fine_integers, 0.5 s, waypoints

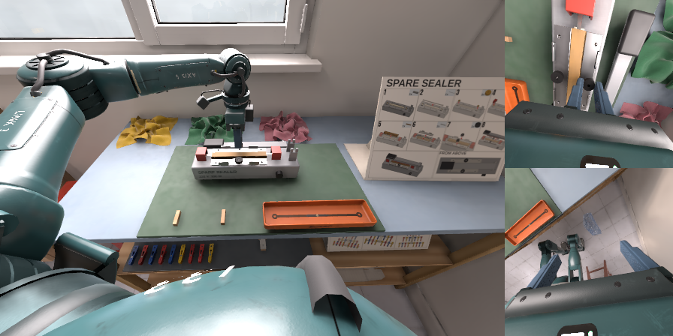R 337 -341 305, 0 1 -100, 0 -100 -1, 110. L 520 203 106, 0 1 -100, 96 29 0, 21. Base. Head 18 45. Camera 107 25 439, 67 22 -71, 31 -95 0
33664,-34086,30512,-31351,-6,9,11000,52025,20341,10573,-18716,-25185,-105,2114,0,0,0,3127,7841

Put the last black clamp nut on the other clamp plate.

33681,-34104,30521,-31352,-8,9,11000,52058,20344,9558,-18719,-25188,-112,0,-14,8,0,3116,7831
